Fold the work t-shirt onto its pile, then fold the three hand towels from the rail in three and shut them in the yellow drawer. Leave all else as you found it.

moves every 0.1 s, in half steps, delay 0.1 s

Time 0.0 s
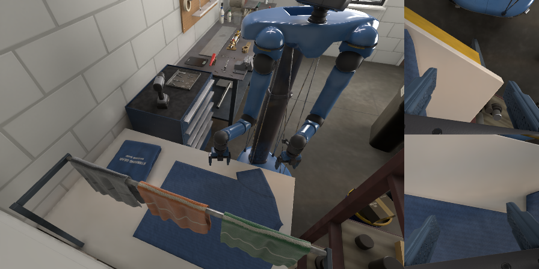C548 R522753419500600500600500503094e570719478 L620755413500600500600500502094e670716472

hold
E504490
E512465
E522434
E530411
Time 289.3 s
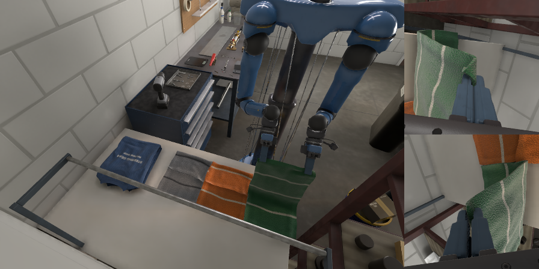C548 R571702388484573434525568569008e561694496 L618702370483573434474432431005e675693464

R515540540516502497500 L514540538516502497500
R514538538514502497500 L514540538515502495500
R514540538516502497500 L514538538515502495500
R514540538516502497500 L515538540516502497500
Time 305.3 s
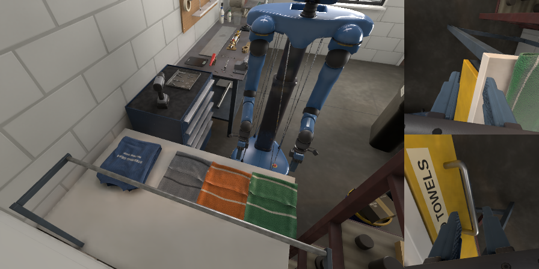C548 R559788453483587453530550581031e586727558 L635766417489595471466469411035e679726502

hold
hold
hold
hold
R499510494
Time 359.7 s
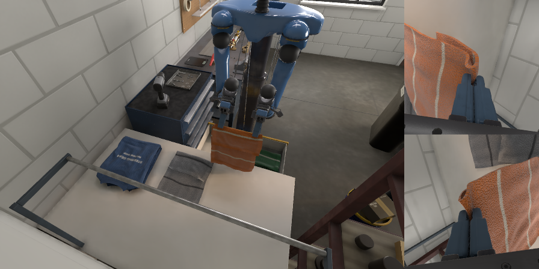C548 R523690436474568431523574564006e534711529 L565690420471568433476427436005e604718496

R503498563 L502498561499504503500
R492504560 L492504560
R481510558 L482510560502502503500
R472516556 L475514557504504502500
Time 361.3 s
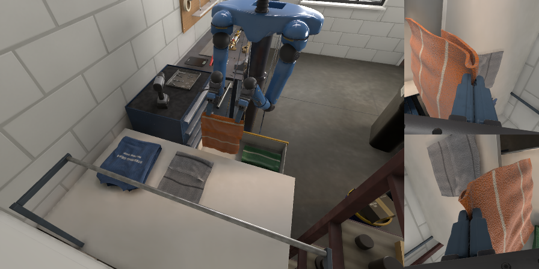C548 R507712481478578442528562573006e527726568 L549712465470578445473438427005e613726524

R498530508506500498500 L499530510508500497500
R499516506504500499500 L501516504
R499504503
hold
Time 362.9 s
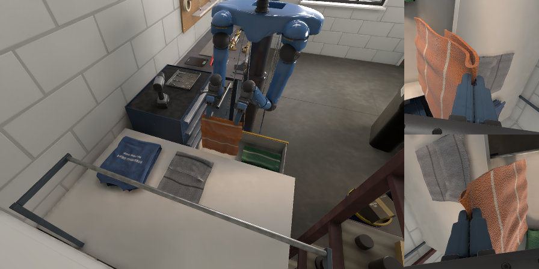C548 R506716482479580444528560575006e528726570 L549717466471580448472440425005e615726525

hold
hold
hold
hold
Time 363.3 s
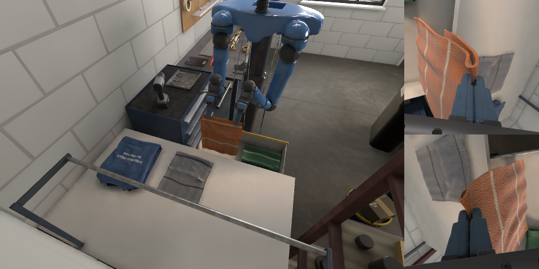C548 R506716482479580444528560575006e528726570 L549717466471580448472440425005e615726525

hold
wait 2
R501508502 L501508502501498497500
R502518503502500499500 L501516504501498494500
R502526506506500498500 L500524507503496493500
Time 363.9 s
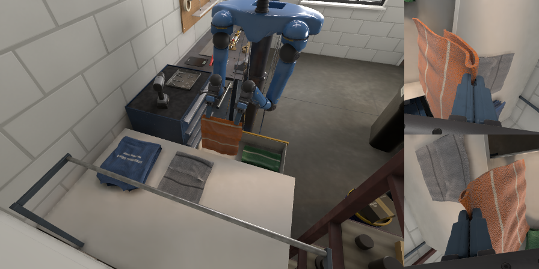C548 R506718482479580445528559575006e528726572 L549718466472580447472441424005e615726525

R503530508508500497500 L501530509504494492500
R505536511508500497500 L505536511505496489500
R507538514508500497500 L505540516508496490500
R508538519507500496500 L508538519507498493500
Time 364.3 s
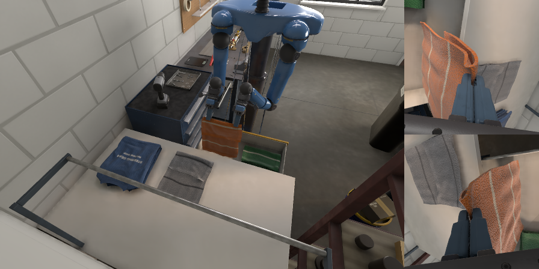C548 R507724484480583448529555578006e528727574 L550724468478583449471444422005e616726526

R509538521507500496500 L507536522507500496500
R509534525508500497500 L509534525508500497500
R511530528508500497500 L511532528509500496500
R513530530508500497500 L513530530509500496500
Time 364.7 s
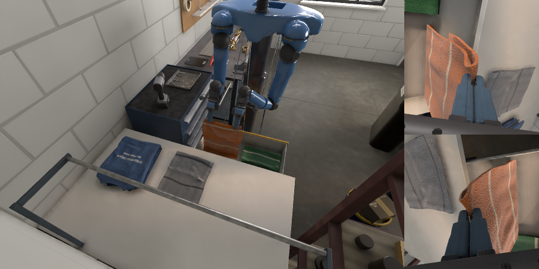C548 R509732488483587453531550581006e529727581 L551732472482587453470450419005e621727529

R511528531508500497500 L511528531508500497500
R511526531508500497500 L511526531508500497500
R513526530508500497500 L512528533508500497500
R513528530508500497500 L511528531508500497500
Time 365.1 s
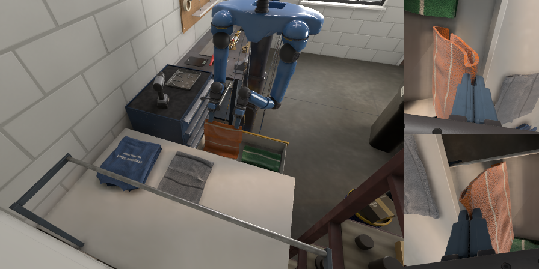C548 R512739496485590459532544584006e531726589 L554739480485590459468456416005e627727532

R511530531508500497500 L513530530508500497500
R510532529508500497500 L511530528508500497500
R511532528508500497500 L511532528508500497500
R511532528508500497500 L509532528508500497500
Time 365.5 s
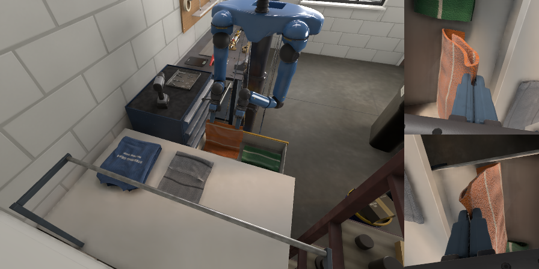C548 R514745502486592463532539586006e531726595 L556745486486592463468461414005e631727533

R510532527508500497500 L511532528509500496500
R510532527508500497500 L511530528509500496500
R510532527508500497500 L510532527508500497500
R509532528507500496500 L510532527508500497500
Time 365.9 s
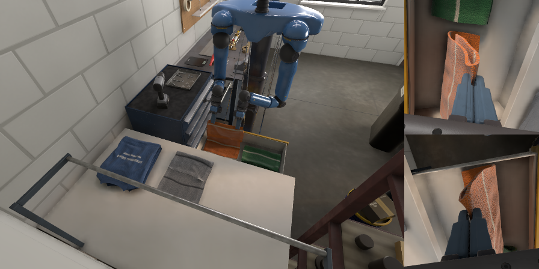C548 R516753508488594469533533588006e532725601 L559752492489594469467467412005e636726534

R509532528507500496500 L510532527508500497500
R510532527508500497500 L509532528508500497500
R512530526506500498500 L510532527508500497500
R509530525506500498500 L509528525506500498500
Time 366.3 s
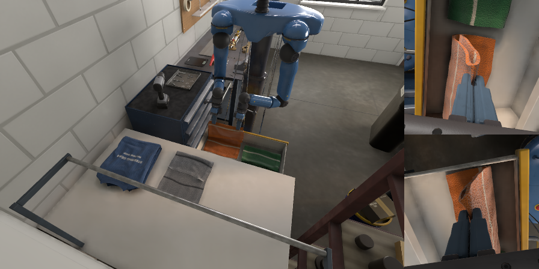C548 R519761514491596474534527590006e532723607 L561761499491596475466473410005e641725535

R507526522506500498500 L507526522506500498500
R507520517 L507522517506500498500
R505516511503500498500 L505516511504500499500
R502508506 L504508507
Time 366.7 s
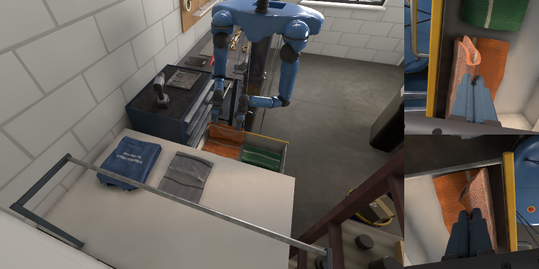C548 R520766518491597477534524591006e532722610 L563766503492597478466477409005e643725535

R499502503
hold
hold
hold
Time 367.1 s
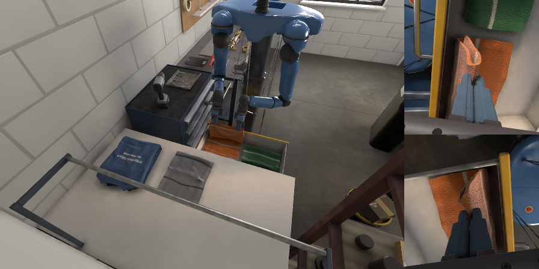C548 R520767519492597479535523591006e532722611 L563767503492597479466477409005e644725535

hold
hold
hold
hold
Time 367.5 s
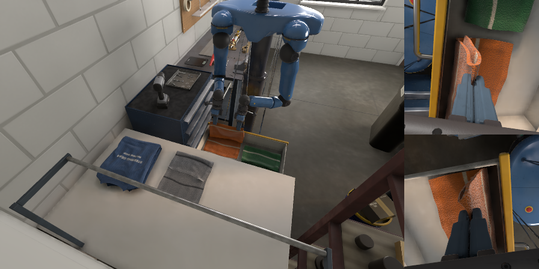C548 R520767519492597479535523591006e532722611 L563767503492597479466477409005e644725535

hold
hold
R501506497 L499506498
R499514496 L498514497502500499500
R498520494503498501500 L497520495
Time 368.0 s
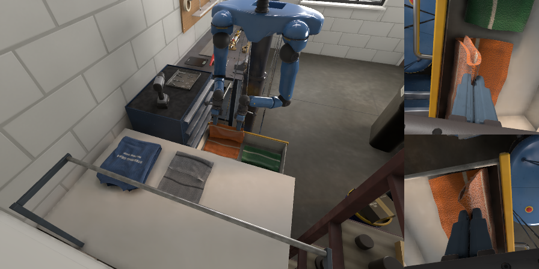C548 R520768519492597479535523591006e532722610 L563767503492597479466477409005e644725535

R497526492504498499500 L497524492503502498500
R495528489503500498500 L498530489
R494530487503500498500 L494532487504500499500
R495530484504500499500 L495530484506500498500
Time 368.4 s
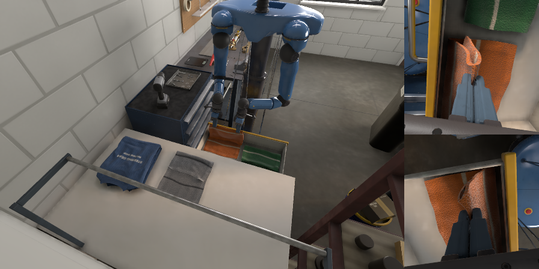C548 R520773517493598481534521592006e532723608 L562773502493598481465480409005e642725536

R495528482506500498500 L493528483506500498500
R493526478508500497500 L491526479506500498500
R492524477508500497500 L493524478508500497500
R491522475508500497500 L492522477508500497500
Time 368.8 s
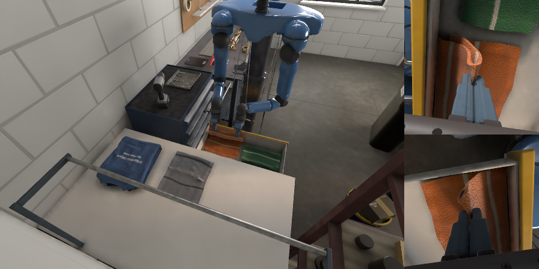C548 R518780513494599485534516593006e532724601 L561780498494599485465484408005e638726536

R491520475508500497500 L492522477507500496500
R491520475508500497500 L490520478508500497500
R491520475508500497500 L492520477508500497500
R490520473508500497500 L492520477508500497500
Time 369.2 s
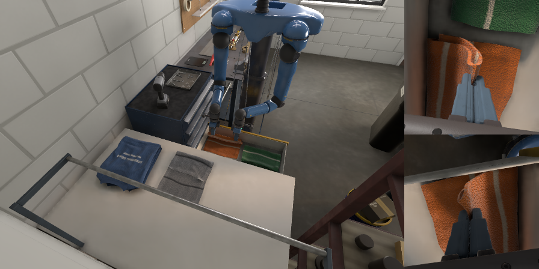C548 R516785508496600491534510593006e531726592 L559785493497600491465490407005e632726534

R491520475508500497500 L492520477509500496500
R491520475509500496500 L491520475511500495500
R491520475511500495500 L489520476511500495500
R491520475511500495500 L491520475509500496500
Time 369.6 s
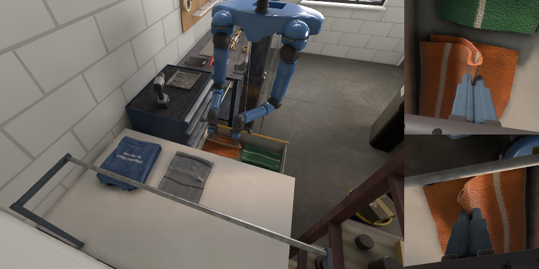C548 R514789502499600498535503594006e530727582 L557789487499600498464498407005e625727531

R491520475509500496500 L491518475509500496500
R492518474511500498500 L491518475509500496500
R492518474511500498500 L491518475509500496500
R490518473508500497500 L490518473508500497500
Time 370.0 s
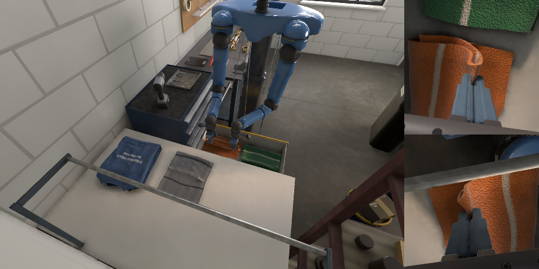C548 R512794495502600507534493594006e527726567 L554794481503600507464507407005e616726523

R490516473505500497500 L490518473508500497500
R491514475505500497500 L491516475506500498500
R491514479504500499500 L492512477503500498500
R493510483503500501500 L493510483503500498500
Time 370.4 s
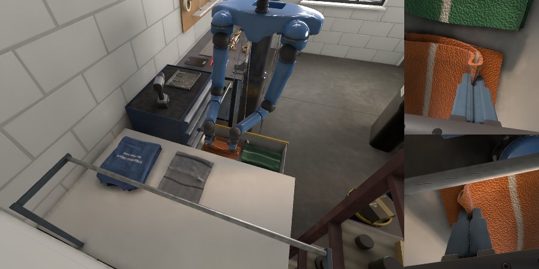C548 R510798490504599511534488593006e525724560 L552798476504599512465512407005e611725519

R496506486502500499500 L496508486
R497504492
L499500498
hold
